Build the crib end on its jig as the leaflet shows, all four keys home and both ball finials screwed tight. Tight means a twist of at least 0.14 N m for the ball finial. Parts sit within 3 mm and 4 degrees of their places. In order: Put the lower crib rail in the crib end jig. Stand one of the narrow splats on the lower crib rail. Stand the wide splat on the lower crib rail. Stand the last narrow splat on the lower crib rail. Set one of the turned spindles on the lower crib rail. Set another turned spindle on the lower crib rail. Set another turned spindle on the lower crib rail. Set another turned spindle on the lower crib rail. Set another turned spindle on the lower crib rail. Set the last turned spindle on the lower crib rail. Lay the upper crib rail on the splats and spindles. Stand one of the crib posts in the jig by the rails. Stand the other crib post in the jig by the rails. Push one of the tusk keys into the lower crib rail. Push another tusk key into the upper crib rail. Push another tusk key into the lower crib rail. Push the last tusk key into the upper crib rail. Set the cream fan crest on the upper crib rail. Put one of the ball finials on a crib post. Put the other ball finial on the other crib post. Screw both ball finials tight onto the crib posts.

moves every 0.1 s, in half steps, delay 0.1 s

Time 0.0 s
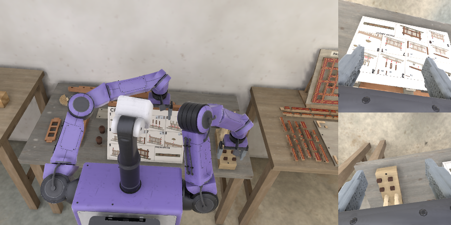C543 R580747444500600500400500501094e523645404 L495724481500600500400500501094e423673438

hold
B503500501
B511500504
B523500508
B535500513
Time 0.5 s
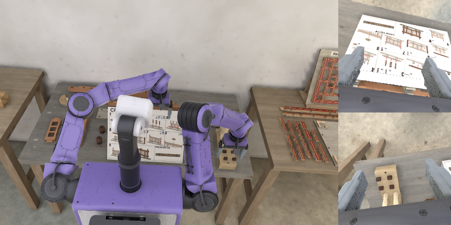C543 R579747449500600501400500500094e523645409 L494724484500600501400500500094e422673442

B545501517
B554501520
B561501521
B565501522
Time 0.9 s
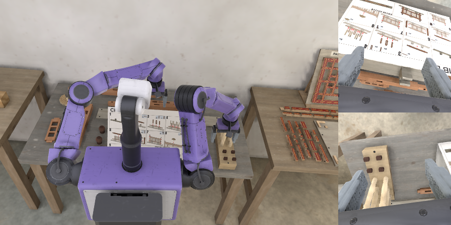C543 R574747473500600500400500496094e521645426 L488724504500600500400500496094e419673454

B567502525
R498500502 B568502525
L496500500 B567502523
B563501521
